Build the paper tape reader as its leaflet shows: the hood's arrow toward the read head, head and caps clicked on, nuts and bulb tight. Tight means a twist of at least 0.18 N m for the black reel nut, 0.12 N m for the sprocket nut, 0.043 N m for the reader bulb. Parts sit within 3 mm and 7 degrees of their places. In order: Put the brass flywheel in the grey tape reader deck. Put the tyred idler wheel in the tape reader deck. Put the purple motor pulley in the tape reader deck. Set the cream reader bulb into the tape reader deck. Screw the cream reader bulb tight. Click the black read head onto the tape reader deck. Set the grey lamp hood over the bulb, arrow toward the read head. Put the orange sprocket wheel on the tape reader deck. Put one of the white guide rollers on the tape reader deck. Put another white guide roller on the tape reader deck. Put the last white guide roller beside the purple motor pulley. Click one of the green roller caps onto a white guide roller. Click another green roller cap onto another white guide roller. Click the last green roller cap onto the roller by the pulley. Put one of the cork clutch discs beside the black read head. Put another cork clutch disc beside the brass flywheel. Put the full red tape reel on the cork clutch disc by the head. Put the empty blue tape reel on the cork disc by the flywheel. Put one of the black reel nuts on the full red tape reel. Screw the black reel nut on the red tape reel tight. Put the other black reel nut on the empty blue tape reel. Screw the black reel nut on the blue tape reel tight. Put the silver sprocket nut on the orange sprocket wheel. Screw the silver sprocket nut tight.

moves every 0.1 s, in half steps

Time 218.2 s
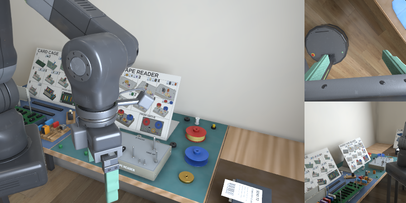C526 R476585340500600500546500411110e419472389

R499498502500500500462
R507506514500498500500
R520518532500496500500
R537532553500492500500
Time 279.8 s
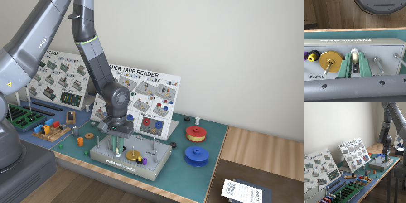C526 R471644439500600500410500544014e446496441

R497500501502568501500
R497500501500526500500
hold
hold
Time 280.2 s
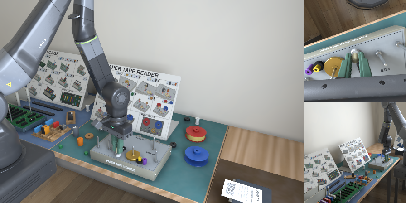C526 R471644439500600500421500562014e446496441

R497500501500500500510
hold
hold
R497500501502498501500
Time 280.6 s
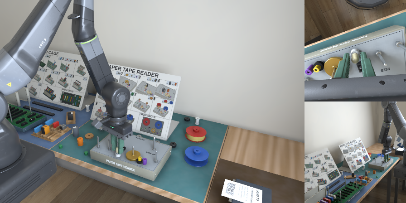C526 R471644439499600499422500562024e446496441

hold
hold
R499498497501492498500
R498498499501452498500
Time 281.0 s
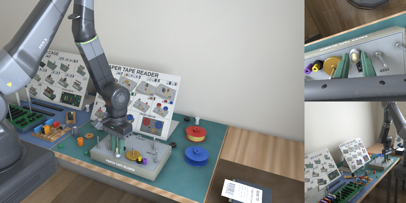C526 R471644439500600500418500557024e446496441

R498498499500406500500
R498498499500386500500
R498500499500382500500
R498500499500382500500
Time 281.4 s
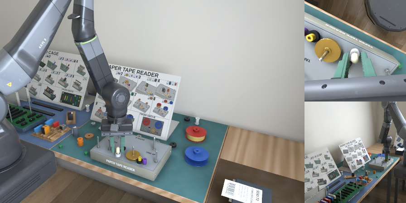C526 R471644439500600500401500488024e446496441

R498498499500382500500
R498498499500382500500
R498498499500382500500
R498500499500382500500
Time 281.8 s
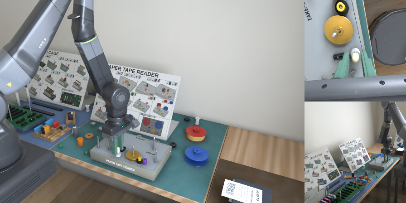C526 R471644440500600500455500411024e446496441

R498500499500382500500
R498498499500382500500
R498498499500382500500
R499498497500382500500
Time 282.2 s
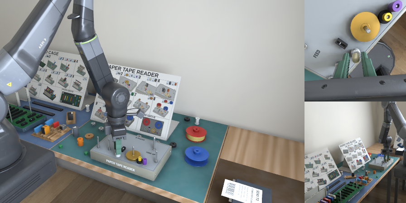C526 R471644440500600500540500408024e446496441

R499500497500382500500
R498498499500382500500
R498498499500382500500
R498498499500382500500
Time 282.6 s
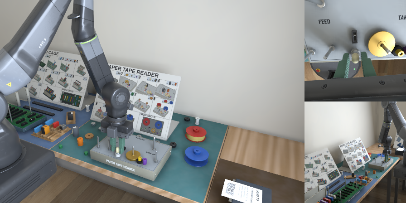C526 R471644439500600500596500472024e446496441

R498500499500382500500
R498500499500382500500
R498498499500382500500
R498498499500382500500
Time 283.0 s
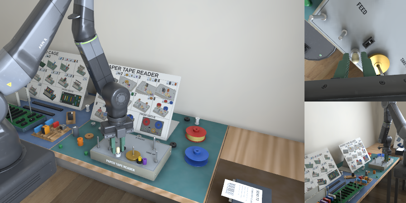C526 R471644439500600500583500556024e446496441

R498498499500382500500
R498500499500382500500
R498500499500382500500
R498498499502382501500
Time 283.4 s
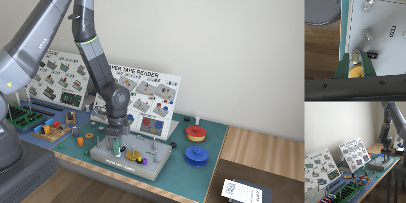C526 R471644439500600500511500599024e446496441

R496498499502388501494
R498498499500418500500
R498498499500454500500
R498498499501480498500
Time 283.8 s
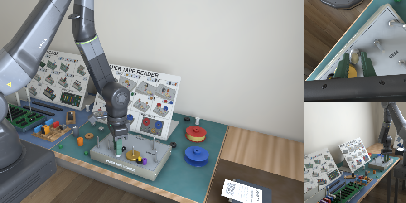C526 R471644439499600500460500592019e446496441

hold
R498500499500500500494
hold
R498500499500500500495
hold
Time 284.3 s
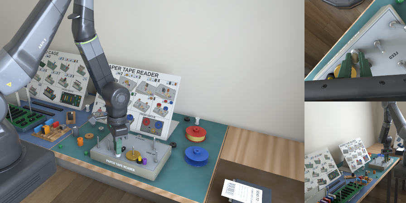C526 R471644439500600500459500591014e446496441

R498500499500500500495
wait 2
R498500499500546500500
R498500499500592500500
R498500499500610500500
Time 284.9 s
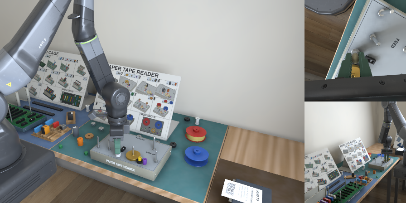C526 R471644439500600500501500600014e446496441

R498500499500612500500
R498500499500612500500
R498500499500612500500
R498500499500612500500
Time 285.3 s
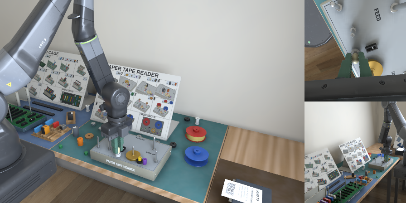C526 R471644440500600500574500567014e446496441

R498500499500612500500
R496500499499612502500
R496500499499612502500
R496500499500612500500
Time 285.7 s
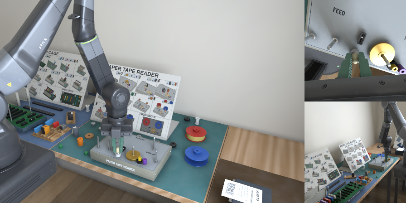C526 R471644440500600500600500500014e446496441

R496500499500612500500
R496500499499612502500
R496500499499612502500
R496500499500612500500
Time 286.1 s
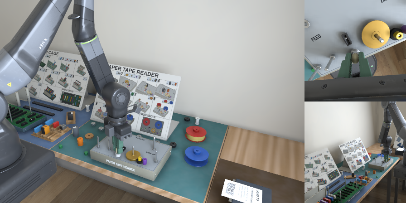C526 R471644440500600500560500420014e446496441

R496500499500612500500
R496500499500612500500
R496500499500612500500
R496500499500612500500
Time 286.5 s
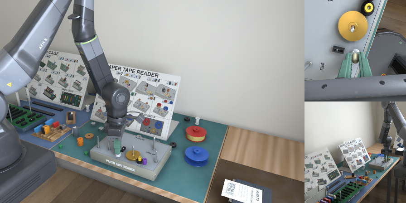C526 R471644439500600500481500402014e446496441

R496500500500612500500
R496500500500612500500
R496500500502612501500
R496500500502612501500
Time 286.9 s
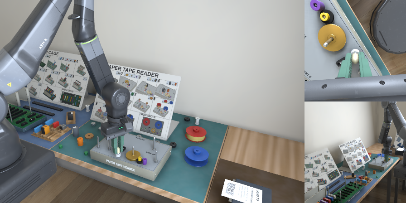C526 R471644439500600500421500439014e446496441

R496500500500612500500
R496500500500612500500
R496500500500612500500
R497500501500612500500
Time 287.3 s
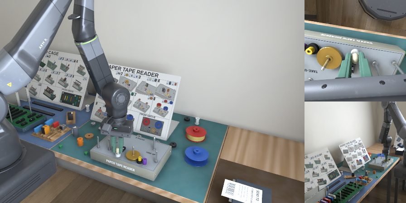C526 R471644439500600500401500517014e446496441

R497500501500604500510
R497500501500566500500
hold
R497500501500504500500
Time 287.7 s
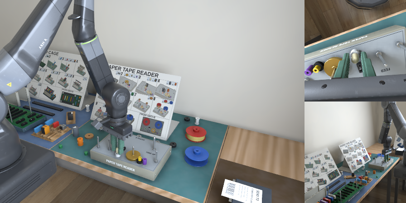C526 R471644439500600500422500562024e447496441

hold
R498498499
R498498499502492501500
R498498499502450501500
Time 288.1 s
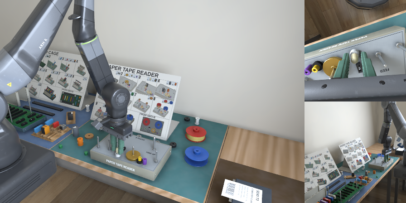C526 R471644440499600500418499557024e447496441

R498498499500406500500
R498498499500386500500
R498498499500384500500
R499498497501382498500
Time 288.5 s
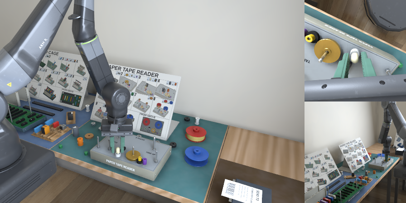C526 R471644440500600499402500478024e447496441

R498500499502382501500
R498500499500382500500
R498498499500382500500
R498498499500382500500
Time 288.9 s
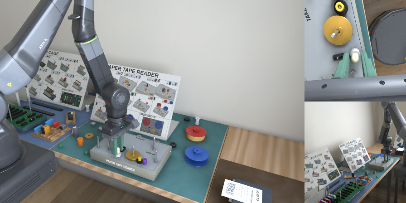C526 R471644440500600500454500411024e446496442

R498498499500382500500
R498500499500382500500
R498498499500382500500
R498498499500382500500
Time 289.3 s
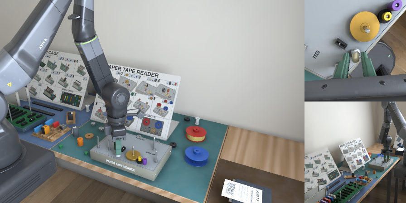C526 R471644440500600500529500404024e446496442

R498498499500382500500
R498500499500382500500
R498500499500382500500
R498498499500382500500
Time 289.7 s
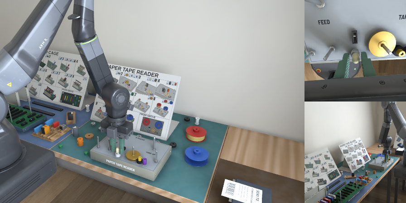C526 R471644440500600500596500471024e446496442

R498498499500382500500
R499498497500382500500
R499500497500382500500
R498500499500382500500
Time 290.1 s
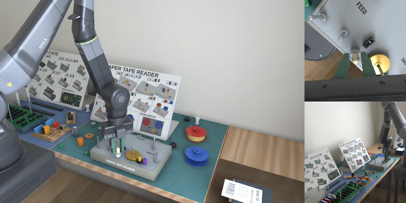C526 R471644439500600500589500545024e447496441

R497498501500382500500
R498498499500382500500
R498498499502382501500
R498500499502382501500
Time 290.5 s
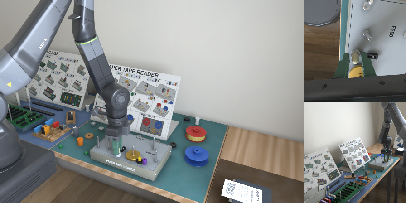C526 R471644439500600500522500597024e447496441

R498498499500388500494
R498498499500418500500
R498498499500454500500
R498500499500480500500
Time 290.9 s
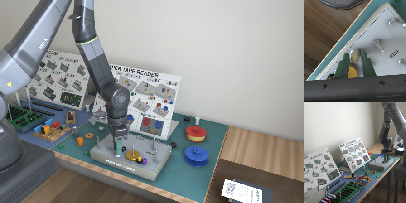C526 R471644440499600500461500592018e447496441

hold
R498498499501500498494
hold
R498498499500500500495
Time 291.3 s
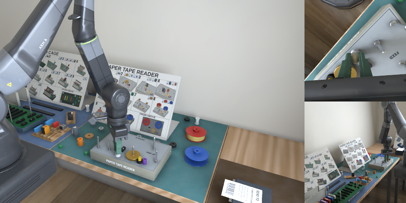C526 R471644439500600500460500592015e447496441

hold
R498498499500500500495
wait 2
R498498499500546500500
R498498499500592500500
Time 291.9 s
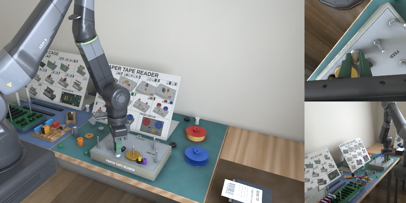C526 R471644439499600500472500596014e447496441

R498498499500610500500
R498498499500612500500
R498498499498612499500
R498498499498612499500
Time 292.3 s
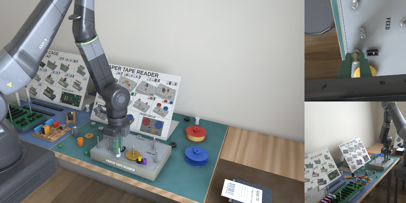C526 R471644440500600500551500586014e447496441

R498498499500612500500
R498498499500612500500
R498498499498610499500
R496498499500610500500
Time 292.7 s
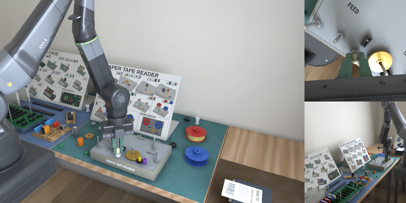C526 R471645440500600500598500521014e447496442

R496498499500612500500
R496498499499612502500
R496498499500612500500
R496498499500612500500
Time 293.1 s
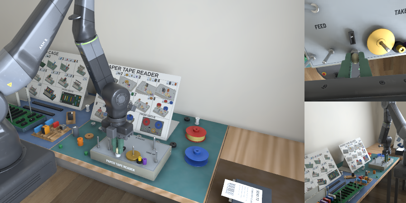C526 R471645440500600500587500451014e447496442

R496498499500612500500
R496498499500612500500
R496498499500612500500
R496498499502612501500
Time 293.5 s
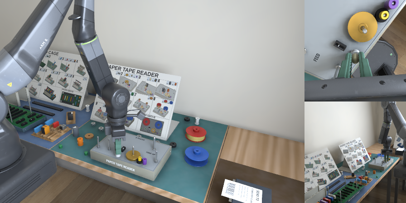C526 R471645439500600499512499401014e447497442

R496498499502612501500
R496498499500612500500
R496498500500612500500
R496498500500612500500
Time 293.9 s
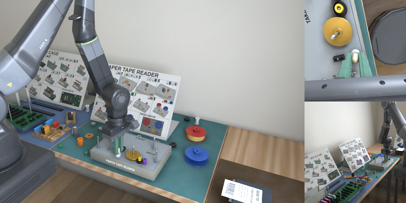C526 R471645439500600500435500424014e447497442

R496498500500612500500
R496498500500612500500
R496498500500612500500
R496498500500612500500
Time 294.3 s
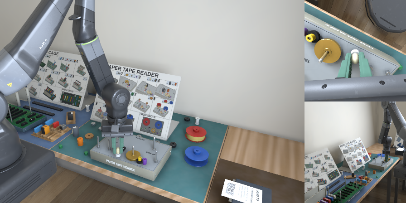C526 R471645439500600500401500486014e447497442

R497498501500612500500
R497498501500604500510
R497498501500566500500
hold
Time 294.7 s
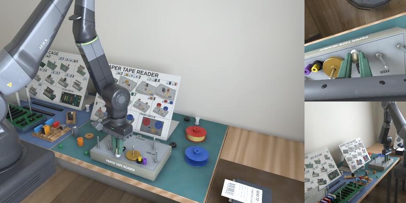C526 R471645439499600500421500561014e447497442

hold
hold
R498498499
R498498499500492500500
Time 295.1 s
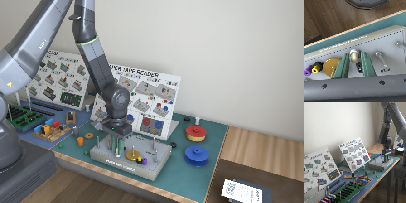C526 R471645440499600500422500562024e447497442

R498498499500452500500
R498498499500408500500
R498498499500386500500
R498500499502382501500
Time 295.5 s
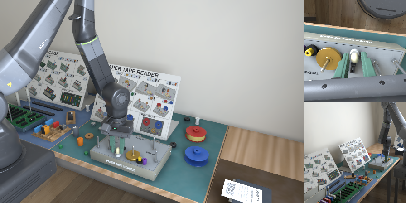C526 R471645440499600499401500511024e447497442

R499500497502382501500
R499498497500382500500
R498498499500382500500
R497498501502382501500
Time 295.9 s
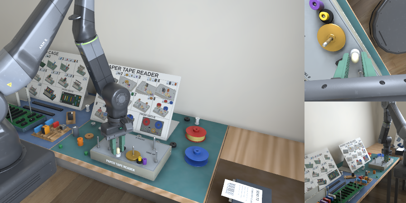C526 R471645439500600499428499430024e447497442

R498500499502382501500
R498498499500382500500
R498498499500382500500
R498498499500382500500
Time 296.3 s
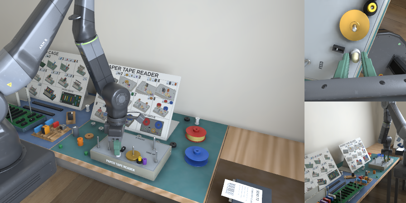C526 R471645440500600499496499400024e447497442

R499500497500382500500
R496500499500382500500
R498498499502382501500
R498498499502382501500
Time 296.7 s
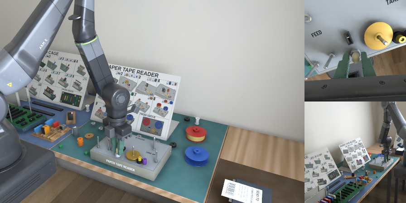C526 R471645439500600499574500433024e447497442

R498498499501382498500
R498498499501382498500
R498498499500382500500
R498500499500382500500
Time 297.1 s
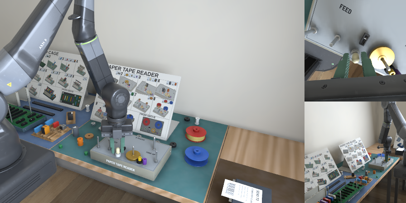C526 R471645439500600500597500525024e447496441

R498500499500382500500
R498498499500382500500
R498498499500382500500
R498498499500382500500
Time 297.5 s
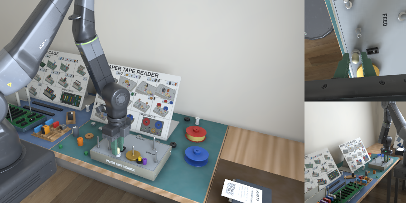C526 R471645439500600500552500585024e447497442

R498500499502382501500
R498498499502388501494
R498498499500418500500
R498498499501454498500
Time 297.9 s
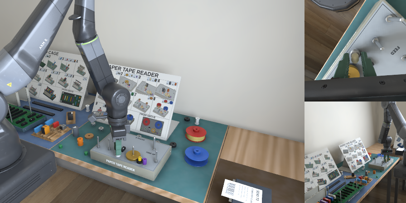C526 R471645440499600500473500596024e447496441

R498500499500480500500
R499498497500494500494
R498498499
R498498499500502500495
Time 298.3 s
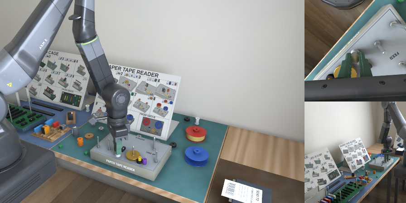C526 R471645439500600500459500591014e447497441

hold
R498498499500500500495
hold
hold
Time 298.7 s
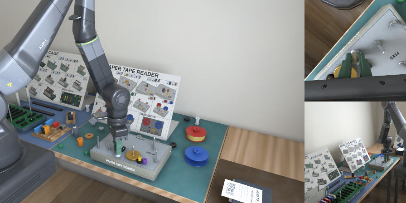C526 R471645439499600500460500592014e447497441

R498498499501548498500
R498498499501598498500
R498498499500616500500
R498498499500616500500
